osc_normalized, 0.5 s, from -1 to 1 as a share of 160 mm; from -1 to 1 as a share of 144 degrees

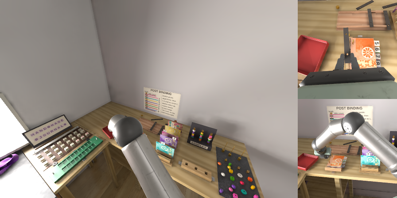R 666 237 98, 53 -30 -80, -49 -87 0, 19. Base. Camera 23 139 735, 88 -11 -46, -12 -99 0

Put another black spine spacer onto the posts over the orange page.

[-0.155, -0.032, 0.013, 0.002, -0.004, -0.030, 0.77, 0.000, 0.000, 0.000]
